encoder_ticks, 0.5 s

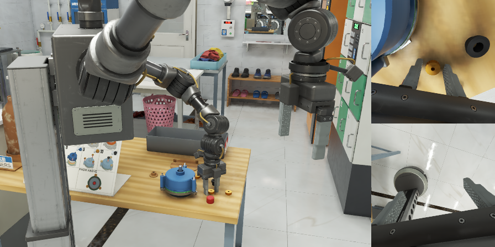R joints -18 131 19 112 -69 33 132, 416 -478 505, 0 0 -100, 0 -100 0, 110. L joints 65 21 -111 76 -55 -16 68, 483 194 15, 0 0 -100, 97 23 0, 40. Torso joints 894. Base. Camera 30 -1045 765, 25 91 -33, 96 -26 1
1838,3537,2261,3328,1265,2425,3555,110,2784,2283,785,2912,1423,1866,2818,40,894,0,0,2048

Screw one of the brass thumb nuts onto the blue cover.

1838,3537,2261,3328,1265,2425,3555,110,2789,2287,790,2923,1414,1864,2831,0,894,0,0,2048
